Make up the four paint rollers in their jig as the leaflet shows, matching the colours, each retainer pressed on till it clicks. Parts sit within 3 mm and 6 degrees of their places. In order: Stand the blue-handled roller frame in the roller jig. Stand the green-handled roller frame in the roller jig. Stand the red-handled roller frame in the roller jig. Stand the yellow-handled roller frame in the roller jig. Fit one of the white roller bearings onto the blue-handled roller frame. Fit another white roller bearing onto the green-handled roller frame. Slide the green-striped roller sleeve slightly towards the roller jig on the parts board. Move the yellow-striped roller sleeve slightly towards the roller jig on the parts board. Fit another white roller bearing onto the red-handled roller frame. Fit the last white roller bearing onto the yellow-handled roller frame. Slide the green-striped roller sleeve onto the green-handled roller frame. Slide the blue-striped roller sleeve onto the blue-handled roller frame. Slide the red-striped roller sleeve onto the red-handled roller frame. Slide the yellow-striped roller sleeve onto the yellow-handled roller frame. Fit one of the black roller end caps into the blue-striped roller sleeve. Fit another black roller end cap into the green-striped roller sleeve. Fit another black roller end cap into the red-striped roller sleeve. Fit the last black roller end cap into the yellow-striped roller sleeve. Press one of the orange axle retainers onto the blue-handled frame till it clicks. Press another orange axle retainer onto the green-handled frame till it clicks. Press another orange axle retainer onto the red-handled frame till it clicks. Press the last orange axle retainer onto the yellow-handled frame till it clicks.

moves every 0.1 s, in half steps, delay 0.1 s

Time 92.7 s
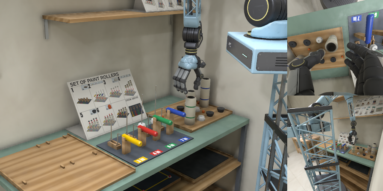C518 R562633683500600500416500446068t500453675i530544678m500544678r470544678e559452654

R509512504
hold
hold
hold
hold
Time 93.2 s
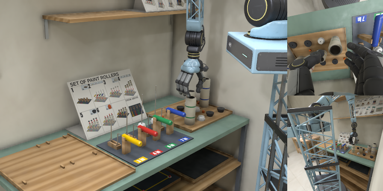C518 R565637684500600500416500445068t500453675i530544678m500544678r470544678e563455658

hold
R500514500
R498528500
R499538502
R500540502
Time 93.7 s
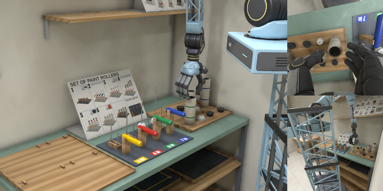C518 R564642684500600500416500445068t500453675i530544678m500544678r470544678e563459661

R500534500
R500522500
R500510500
hold
hold
